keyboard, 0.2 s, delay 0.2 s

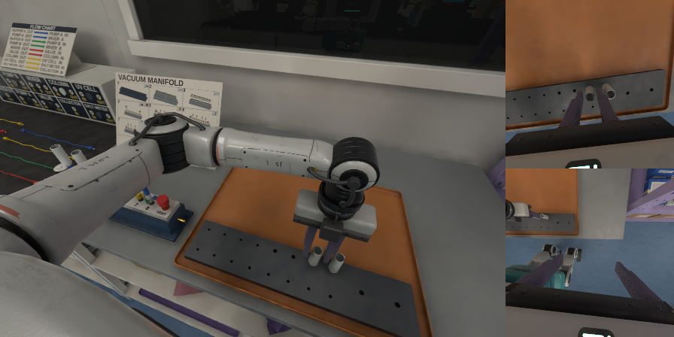R 389 126 -15, 0 100 0, 89 0 -45, 128. L 142 458 230, 0 100 0, 94 0 -33, 33. Base. Head 27 42. Camera 531, 0 67 74, 100 0 0

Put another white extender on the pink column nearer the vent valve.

L> f2 x33
